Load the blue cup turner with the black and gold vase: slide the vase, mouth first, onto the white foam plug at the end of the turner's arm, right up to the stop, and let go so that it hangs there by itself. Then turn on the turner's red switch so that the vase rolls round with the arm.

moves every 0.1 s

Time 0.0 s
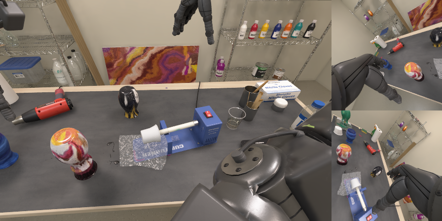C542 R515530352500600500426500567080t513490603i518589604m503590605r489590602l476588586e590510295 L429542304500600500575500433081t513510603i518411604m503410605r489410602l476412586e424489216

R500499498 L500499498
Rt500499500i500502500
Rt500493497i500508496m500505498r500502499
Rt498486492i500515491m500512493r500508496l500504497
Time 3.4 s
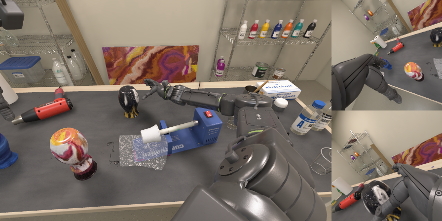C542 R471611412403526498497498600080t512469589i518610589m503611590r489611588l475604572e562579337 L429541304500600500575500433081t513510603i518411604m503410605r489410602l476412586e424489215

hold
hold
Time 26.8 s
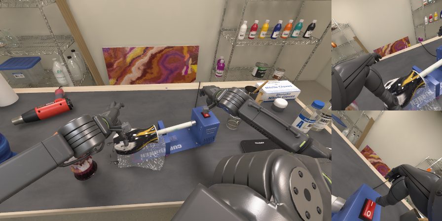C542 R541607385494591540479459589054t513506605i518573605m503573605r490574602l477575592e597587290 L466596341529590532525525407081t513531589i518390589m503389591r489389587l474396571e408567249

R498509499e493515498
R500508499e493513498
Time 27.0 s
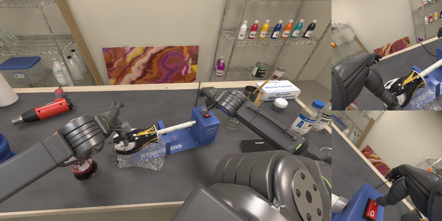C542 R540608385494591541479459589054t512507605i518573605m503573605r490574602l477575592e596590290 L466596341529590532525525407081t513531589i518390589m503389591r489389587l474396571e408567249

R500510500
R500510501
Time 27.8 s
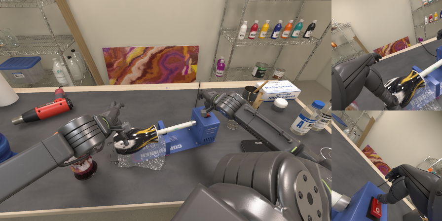C542 R540611386494591540479459589046t513514604i518573605m503573605r490574602l477575592e594592289 L466596341529590532525525407081t513531589i518390589m503389591r489389587l474396571e408567249

Rt500482499
Rt500481499
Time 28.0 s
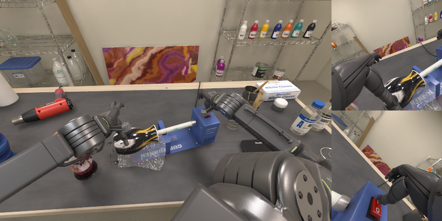C542 R540611386494591540479459589047t513513604i518573605m503573605r490574602l477575592e594592289 L466596341529590532525525407081t513531589i518390589m503389591r489389587l474396571e408567249

R501498498t500480499
R501491498t500479499
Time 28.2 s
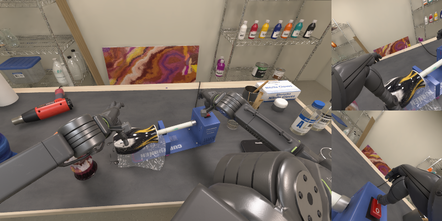C542 R540611386494591540479459589048t513512604i518573605m503573605r490574602l477575592e594592289 L466596341529590532525525406081t513531589i518390589m503389591r489389587l474396571e408567249

R501480497t500472497i500506500m500505500r500505500l500505498
R501468497t500468494i500511500m500511500r500510500l500509496
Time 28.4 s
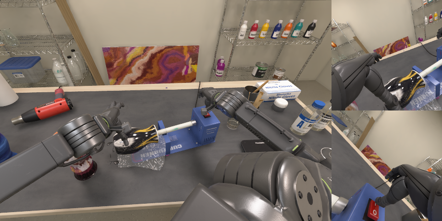C542 R540608386494591540479459589062t513500605i518574605m503574605r490575602l476576591e595591290 L466596341529590532525525406081t513531589i518390589m503389591r489389587l474396571e408567248

R500457498t500472490i500512500m500515500r500514500l500511495e501492512
R500448499t500492496i500515496m500516497r500515498l500512493e497494517
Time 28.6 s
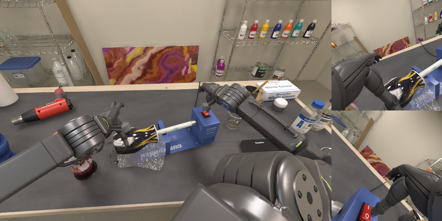C542 R540602386494591540479459589080t514483601i518583606m503584605r490583602l476583588e595590292 L466596341529590532525526407081t513531589i518390589m503389591r489389587l474396571e408567249

R500446499t499500499r500511497l500509494
R500450498t499506502i500506497m500506498
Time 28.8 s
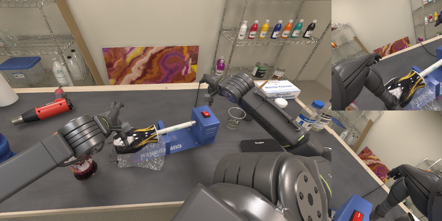C542 R540592386494591540479459589080t513479599i517590604m503592603r490592601l477590584e594589295 L466596341529590532525525407081t513531589i518390589m503389591r489389587l474396571e408567249

R500462498t501505502
R500478498
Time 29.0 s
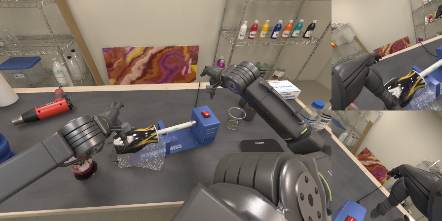C542 R540585386494591540479459589080t513484600i517590604m503594603r490594599l476592582e594587298 L466596341529590532525525407081t513531589i518390589m503389591r489389587l474396571e408567248

hold
hold
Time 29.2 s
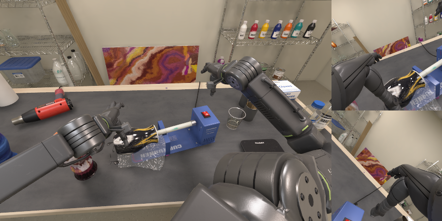C542 R540583386494591540479459589080t514485601i517590604m503595603r490594599l476592582e594586299 L466596341529590532525525407081t513531589i518390589m503389591r489389587l474396571e408567248

Rt499500500
hold
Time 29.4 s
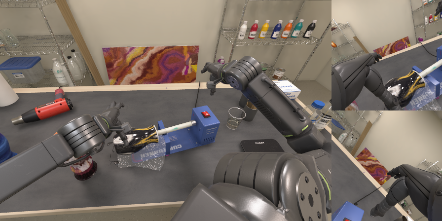C542 R540583386494591541479459589080t514485601i517590604m503595603r490594599l476592582e594586298 L466596341529590532525525407081t513531589i518390589m503389591r489389587l474396571e408567248

Rt499500500
hold
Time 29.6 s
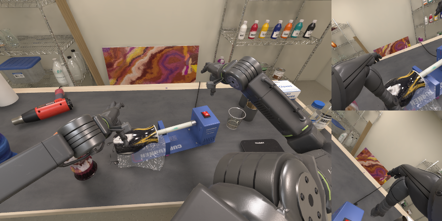C542 R540583386494591541479459589080t513485601i517591604m503595603r490594599l476592582e594586298 L466596341529590532525525407081t513531589i518390589m503389591r489389587l474396571e408567248

hold
R500499499
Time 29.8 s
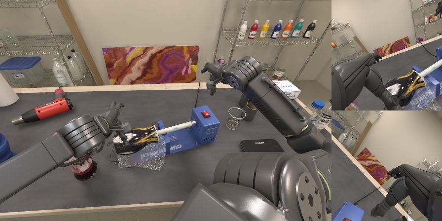C542 R540583386494591541479459589080t513485601i517591604m503595603r490594599l476592582e594586298 L466596341529590532525525407081t513531589i518390589m503389591r489389587l474396571e408567248

hold
Ri500503498
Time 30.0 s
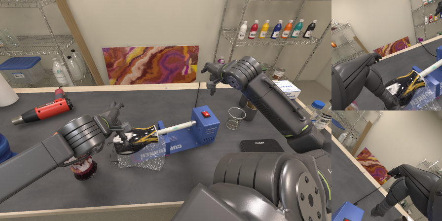C542 R540583386494591541479459589080t513485601i517591604m503595603r490594599l476592582e594586299 L466596341529590532525525407081t513531589i518390589m503389591r489389587l474396571e408567248

Ri500503498
Ri500503498
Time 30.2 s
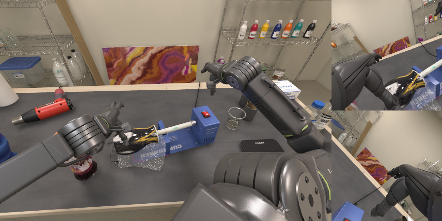C542 R540583386494591541479459589080t513485601i517591604m503595603r490594599l476592582e594586299 L466596341529590532525525406081t513531589i518390589m503389591r489389587l474396571e408567248

hold
hold
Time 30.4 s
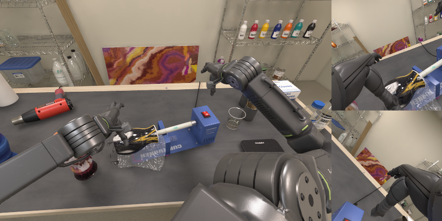C542 R540583386494591541479459589080t513485601i517590604m503595603r490594599l476592582e594586299 L466596341529590532525525407081t513531589i518390589m503389591r489389587l474396571e408567248

hold
hold
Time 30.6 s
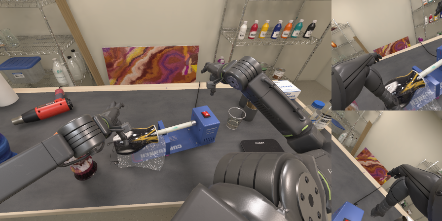C542 R540583386494591541479459589080t513485601i517590604m503595603r490594599l476592582e594586299 L466596341529590532525525406081t513531589i518390589m503389591r489389587l474396571e408567248

hold
hold
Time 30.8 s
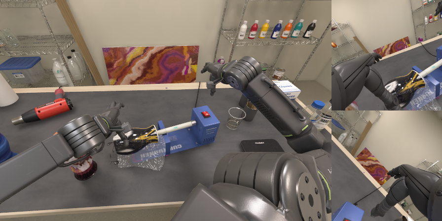C542 R540583386494591541479459589080t513485601i517590604m503595603r490594599l476592582e594586299 L466596341529590532525525407081t513531589i518390589m503389591r489389587l474396571e408567248

hold
hold
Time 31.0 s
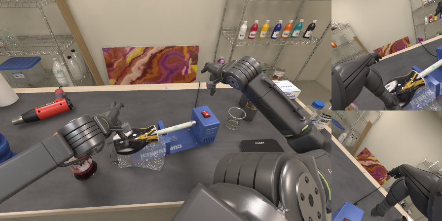C542 R540583386494591541479459589080t513485601i517590604m503595603r490594599l476592582e594586299 L466596341529590532525525407081t513531589i518390589m503389591r489389587l474396571e408567248

hold
hold
